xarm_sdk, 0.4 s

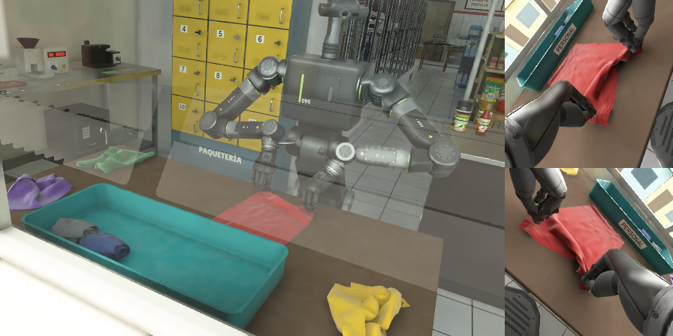R 291 -72 829, 1 1 -100, 97 23 1, 0, tips 13 44 123, 21 45 124, 1 50 125, -12 47 122, -28 49 109. L 317 106 825, 2 -1 -100, -82 57 -2, 0, tips 12 -46 123, 21 -46 124, 4 -50 125, -12 -47 122, -28 -49 109. Base. Camera 1541 459 1463, -84 -40 -38, -46 88 9
right.set_servo_cartesian([290.7, -72.0, 829.4, 179.3, -0.2, 103.5])
right.set_gripper_position(0)
right.move_thumb(12.6, 43.9, 122.9)
right.move_index(21.2, 45.1, 123.9)
right.move_middle(1.5, 50.0, 125.5)
right.move_ring(-12.4, 46.8, 121.7)
right.move_little(-27.8, 48.8, 109.1)
left.set_servo_cartesian([316.7, 105.7, 824.7, -179.1, 0.2, -124.6])
left.set_gripper_position(0)
left.move_thumb(12.3, -46.3, 123.1)
left.move_index(20.9, -46.4, 124.3)
left.move_middle(4.4, -50.1, 125.3)
left.move_ring(-12.2, -47.4, 121.8)
left.move_little(-28.0, -48.7, 109.2)
base.move(0.0, 0.0, 0.0)

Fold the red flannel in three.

right.set_servo_cartesian([292.2, -71.3, 837.4, 180.0, -0.1, 103.0])
right.move_thumb(19.8, 76.0, 104.5)
right.move_index(18.4, 28.0, 115.5)
right.move_middle(5.5, 37.8, 119.4)
right.move_little(-27.7, 48.8, 109.1)
left.set_servo_cartesian([313.9, 117.4, 834.4, -179.5, 0.2, -131.4])
left.move_thumb(15.3, -47.4, 123.1)
left.move_index(20.9, -48.5, 124.3)
left.move_middle(4.4, -49.1, 124.3)
left.move_ring(-12.2, -50.4, 121.8)
left.move_little(-28.0, -51.7, 109.2)
